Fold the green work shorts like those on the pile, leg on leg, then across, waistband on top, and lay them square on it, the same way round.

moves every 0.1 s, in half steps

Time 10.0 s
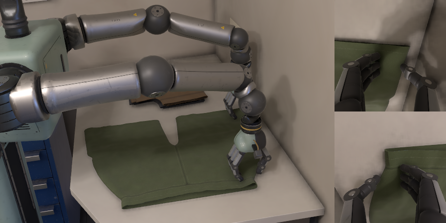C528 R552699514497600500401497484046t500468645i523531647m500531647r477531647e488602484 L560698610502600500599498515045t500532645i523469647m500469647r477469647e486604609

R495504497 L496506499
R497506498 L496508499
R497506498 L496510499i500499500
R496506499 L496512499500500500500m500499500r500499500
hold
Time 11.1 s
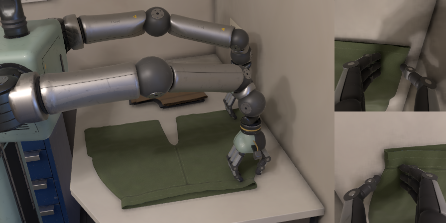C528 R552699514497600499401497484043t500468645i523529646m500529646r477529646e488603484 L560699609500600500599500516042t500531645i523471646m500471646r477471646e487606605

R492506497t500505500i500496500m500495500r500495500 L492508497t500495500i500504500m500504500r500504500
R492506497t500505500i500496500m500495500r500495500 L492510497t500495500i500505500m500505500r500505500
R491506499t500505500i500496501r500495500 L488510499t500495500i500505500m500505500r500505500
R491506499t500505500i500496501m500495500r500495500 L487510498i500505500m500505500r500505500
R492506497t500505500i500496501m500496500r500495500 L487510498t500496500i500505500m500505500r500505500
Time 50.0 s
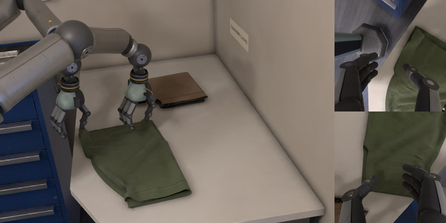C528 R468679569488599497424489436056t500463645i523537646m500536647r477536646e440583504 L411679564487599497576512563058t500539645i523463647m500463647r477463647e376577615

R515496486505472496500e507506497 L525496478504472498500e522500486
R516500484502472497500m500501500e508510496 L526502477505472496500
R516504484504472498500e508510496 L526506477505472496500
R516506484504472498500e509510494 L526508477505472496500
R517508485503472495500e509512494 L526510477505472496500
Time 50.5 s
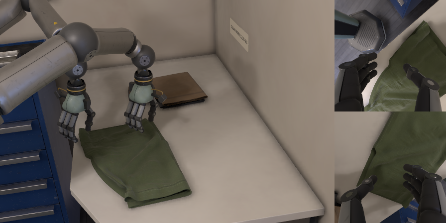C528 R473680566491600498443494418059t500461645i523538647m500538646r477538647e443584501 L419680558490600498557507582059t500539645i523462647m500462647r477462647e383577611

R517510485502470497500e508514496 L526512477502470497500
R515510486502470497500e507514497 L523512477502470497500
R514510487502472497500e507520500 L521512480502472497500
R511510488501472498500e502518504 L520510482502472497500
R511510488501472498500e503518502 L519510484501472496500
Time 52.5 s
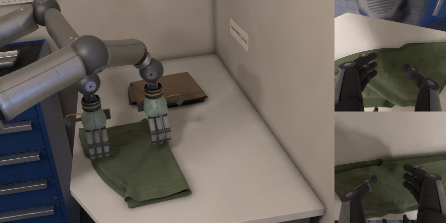C528 R483689559500600498525498403059t500461645i523538647m500538646r477538647e449591497 L435689547500600498475502597059t500539645i523462647m500462647r477462647e395588603

hold
hold
R498502496 L498502499
R498506496 L501506498
R497510498 L501510498
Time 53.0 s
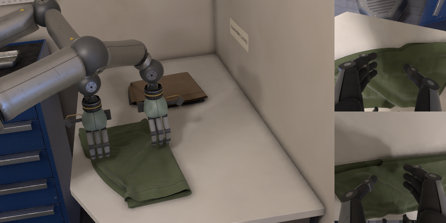C528 R483690559500600498525498403059t500461645i523538647m500538646r477538647e449591497 L435690547500600498475502597059t500539645i523462647m500462647r477462647e395589603

R498512499 L501512498
R498514499 L500514500
R498514496 L500516500
R498516496 L501516498
R498516496e498524506 L501516498
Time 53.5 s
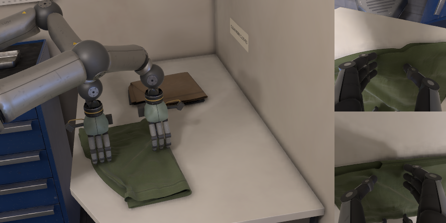C528 R483695559500600498525498403059t500461645i523538647m500538646r477538647e449594498 L435695547500600498475502597059t500539645i523462647m500462647r477462647e396592603

R497516498e501528506 L501516498
R498516496e499524504 L501514498
R498514496e498522506 L501512498
R499512497e494524508 L501512498
R498510499 L501510498
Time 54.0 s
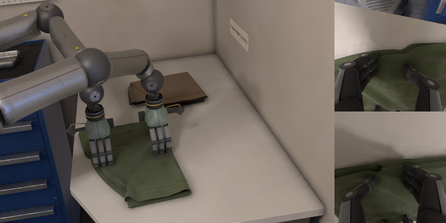C528 R483699559500600498525498403059t500461645i523538646m500538646r477538647e449600498 L436698547500600498475502597059t500540645i523462647m500463647r477462647e397594602

R497510498 L500512500
Lm500499500
L502512501
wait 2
Ri500500501
Rt500501500i500498500m500498500r500498500 Lt500498500i500502500m500501500r500501500
Rt500505500i500495500m500495500r500495500 Lt500495500i500505500m500505500r500505500
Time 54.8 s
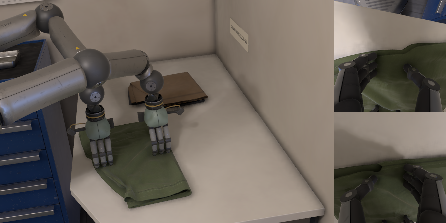C528 R483699559501600497525497403059t500461645i523538646m500538646r477538646e449600499 L436698547500600498475502597059t500540645i523462647m500462646r477462646e398594602

hold
Rm500495500r500495500 Lt500495500i500505500
R498508499500498500500t500505500i500495501m500495500r500495500 Lt500495500i500505500m500504500r500505500
Rt500505500m500495500r500495500 Lt500495500i500505500m500504500
Ri500496501m500495500r500495500 Li500505500m500504500r500505500
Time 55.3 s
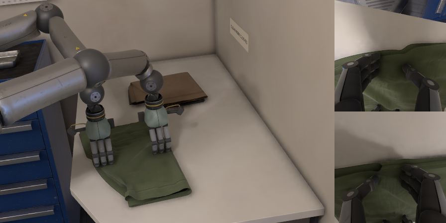C528 R483699559501600497525497403050t500465645i523534646m500532647r477532647e449600499 L437698547501600498475502597052t500537645i523469647m500467646r477467646e398594602

Rt500505500i500495500m500495500r500495500 Lt500495500i500505500m500504500
Rt500505500i500495500m500495500r500495500 Li500505500m500504501r500504501
Ri500495500m500495500r500495500 Li500505500m500504501r500504501
Rt500505500i500495500m500495500r500495500 Lt500495500i500505500m500504500r500504500
Rt500505500m500495500r500495500 Li500505500m500505500r500505500
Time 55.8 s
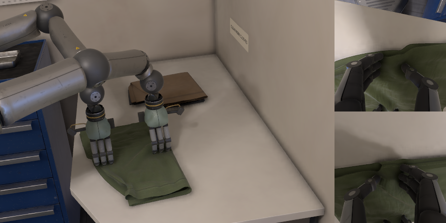C528 R483699559501600497525497403041t500468645i523530646m500526647r477526647e449600499 L437698547501600498475502597046t500535645i523476647m500471647r477470647e397594602

R497508498t500505500i500495500m500495500r500495500 Li500505500m500505500r500505500
Rt500505500m500495500r500495500 Lt500495500i500505500
Rt500505500i500496500m500495500r500495500 Li500505500m500504500r500505500
Rt500505500i500496501m500495500r500494500 Li500505500m500504500
Rt500505500i500496501m500494500r500494500 Lt500496500i500505499m500504500r500504500
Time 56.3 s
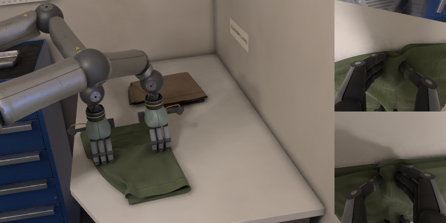C528 R483699559501600498525497403030t500473645i523525646m500521647r477521647e449600499 L437698547501600498475502597038t500532645i523483647m500476646r477475646e397594602

Rt500505500i500496501m500494500r500494500 Lt500496500i500506499m500504500r500504500
Rt500505500i500495500m500494500r500494500 Li500505500m500504501r500504501
Rt500505500i500495500m500494500r500494500 Lt500496500i500504500m500504500r500504500
Rt500505500i500495500m500494499r500494499 Lt500496500i500504500m500504500r500504500
Rt500505500i500495500m500493499r500493499 Lt500496500i500505500m500505500r500505500
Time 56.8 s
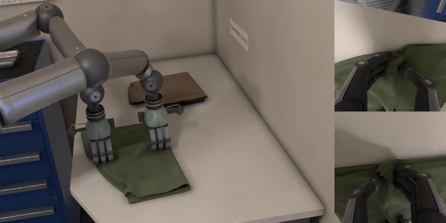C528 R483699559501600497525497403019t500478645i523519646m500515647r477514647e449600499 L437698547501600498475502597032t500530645i523489647m500481646r477480646e397594602

Rt500505500i500495500m500494499r500494499 Lt500496500i500505500
Rt500506500m500494500r500494500 Li500505500m500504500r500504500
Rt500501500i500496500m500494500r500495500 Lt500496501i500505500m500504501r500504501
Ri500496501m500494500r500495500 Lt500501501i500505500m500504501r500504501
Ri500496500m500493499r500494499 L496512499t500501500i500506499m500504500r500504500
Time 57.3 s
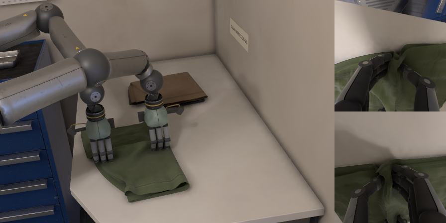C528 R483699559501600498525497403012t500479646i523514647m500509648r477508647e449600499 L437698547501600498475502597025t500529645i523495647m500486647r477485647e397594602

Ri500495500m500493499r500494499 Lm500506500r500505500
Ri500494500m500493499r500494500 Li500503500r500505500
Rm500498499r500495500 Lm500505500r500505500
Ri500494500 Lt500501500m500505500r500505500
Ri500494499 Lm500505500r500505500
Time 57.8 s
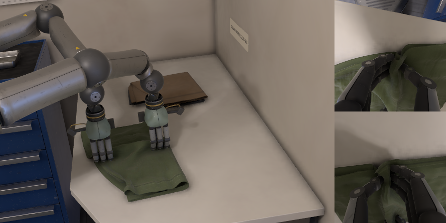C528 R483698559501600498525497403010t500478646i523509647m500506647r477503648e449600499 L437698547501600498475502597022t500531645i523500647m500492647r477491646e397594602

Ri500494499 Lm500505500r500505500
Ri500494499 Lm500505500r500505500
Ri500494500 Lt500501501m500501500r500505500
Ri500494499 Lr500505500
Rt500510496i500495497m500495498r500494497 Lt500497500i500502499m500502499r500502499
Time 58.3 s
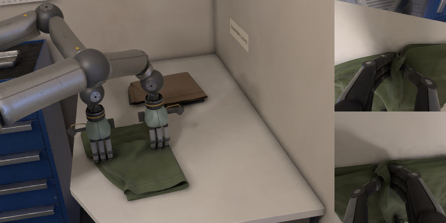C528 R483698559501600498525498403010t500478646i523505648m500506647r477502647e449600499 L437698546501600498475502597018t500532645i523500647m500496646r477497647e397594602

Rt500519493i500491495m500491496r500490495 Lt500487497i500506497m500507497r500505497
Rt500525489i500488494m500487494r500487493 Lt500479494i500510494m500511495r500509495
Ri500490495 Lt500478493i500510494m500511495r500510495
Lt500482494i500507496m500511496r500509496
Lr500508497
Lt500483494
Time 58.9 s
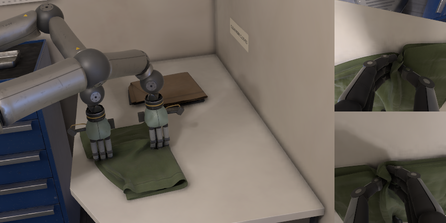C528 R483699559501600498525497403004t500484644i523501645m500505646r477498645e449600499 L437698547501600498475502597007t500524643i523505644m500500645r477502644e397594602

Lt500482494m500511495r500508497
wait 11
R498510496 L496512499
hold
Lm500511495
hold
hold
hold
hold
hold
hold
hold
hold
hold
hold
R497502498 L494506501
R497496498 L494498501
R499488497 L496490499m500512495
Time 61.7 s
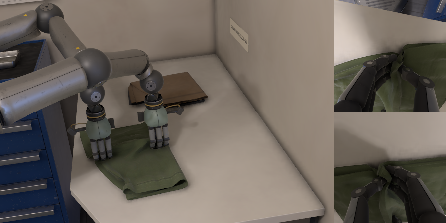C528 R483699559501600497526497403003t500484644i523500644m500505646r477498645e449600499 L437698547501600498475502597006t500524643i523505644m500499646r477503644e397594602

R499480497 L496482499t500482494r500508496
R498474496 L495476497
R498470496 L495472497m500513494
R499468497 L498468496e497476498
R499468497502500501500 L498468499
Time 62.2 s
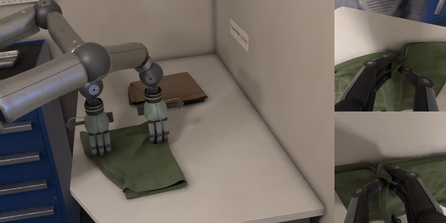C528 R483692559501600497525497403003t500485643i523497643m500506647r477498645e450595497 L436692547500600497475503597006t500523643i523505644m500499647r477503644e396590602

R498466496 L498468499t500482493
R498462496 L498466499
R499462497 L497462498
R499460497503500499500 L497460498
R498460496 L497460498
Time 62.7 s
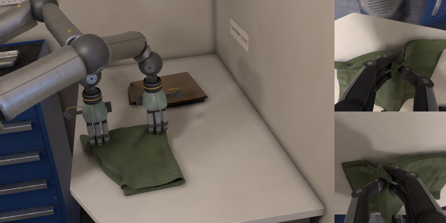C528 R483682559500600499526499403003t500485643i523497643m500506647r477497645e450589495 L436682547500600497475503597006t500523643i523505644m500499647r477504644e394584603

R499458497 L499460497e492464494
R499458497 L499458497e490452490
R498456499 L498458499e488458492
R498456496 L497458498500498500500
R498456496 L497458498
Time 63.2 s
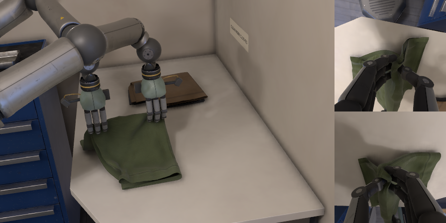C528 R483671559500600499526499403003t500485643i523497643m500506647r477497645e449582494 L436671547500600497475503597006t500523643i523505644m500499647r477504644e391574602

R499456497502502501500 L497456498
R498456499 L497456498e487466494
R498456496 L498458499e485454487
R498456496e486472503 L497456498e485460487
R498458496503500499500 L498458496
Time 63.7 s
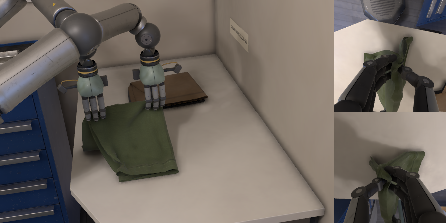C528 R483659559500600500525500403003t500485643i523497643m500506647r477497645e447575493 L436659547500600497475503597006t500523643i523505644m500499647r477504644e386564600

R498458499 L497458498
R498458499 L498460499
R498460499 L498460499
R499460497e480478508 L497462498500500500500e484470489
R501462496e480478508 L498462496e481462482
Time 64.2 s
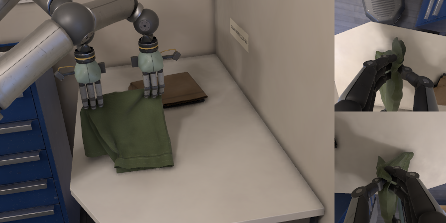C528 R483649560500600501525501403003t500485643i523497643m500506647r477497645e443568493 L436649547501600497475503597006t500523643i523505644m500499647r477504644e382558598

R498464496 L498464496e486470485
R498466496 L499466497e490480490
R499468497 L498470499
R501470498502500501500 L498472499
R499474497 L497474498
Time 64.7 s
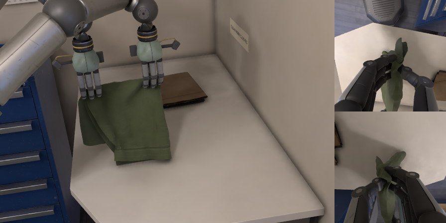C528 R483640559499600501525501403003t500485643i523497643m500506647r477497645e439564494 L436640547500600497475503597006t500523643i523505644m500499647r477504644e379552596

R498476496 L498474496
R498478496e488490504 L498478496
R498482496 L497484498
R499490497 L497490498
R499496497
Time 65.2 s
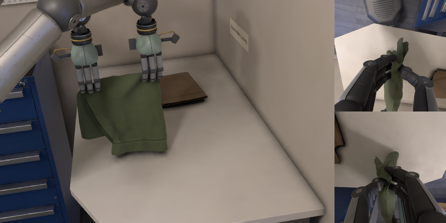C528 R483635559499600502525502403003t500485643i523497643m500506647r477497645e437562495 L436636547500600497475503597006t500523643i523505644m500499647r477504644e377550595

R499498497
hold
hold
L497498498
hold
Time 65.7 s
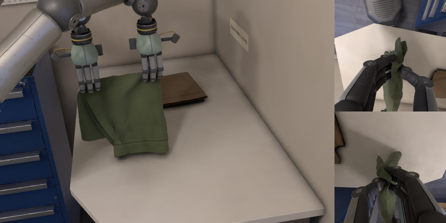C528 R483635559499600501525502403003t500485643i523497643m500506647r477497645e437561495 L436636547500600497475503597006t500523643i523505644m500499647r477504644e377550595

hold
hold
hold
hold
hold
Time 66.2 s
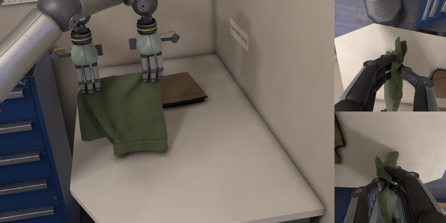C528 R483635559499600501525502403003t500485643i523497643m500506647r477497645e437561495 L436635547500600497475503597006t500523643i523505644m500499647r477504644e377550595

hold
hold
hold
hold
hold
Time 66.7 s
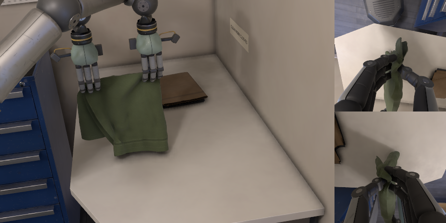C528 R483635559499600501525502403003t500485643i523497643m500506647r477497645e437561495 L436635547500600497475503597006t500523643i523505644m500499647r477504644e377550595

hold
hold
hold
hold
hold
